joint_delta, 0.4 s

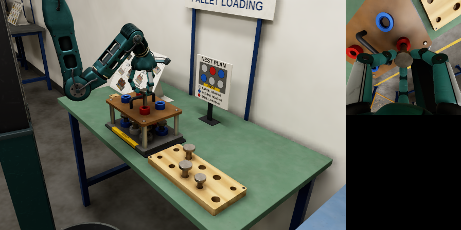R joints 7 -2 139 26 -103 152, 364 12 1067, 0 0 -100, -82 -57 0, 33, tips 0 -24 151, 22 13 151, -22 13 151. Torso joints 841. Base. Camera -49 -1029 1511, 41 79 -45, 89 -46 1

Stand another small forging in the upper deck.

R508494481510515492485t500520490i473484484m527484484 B500500500
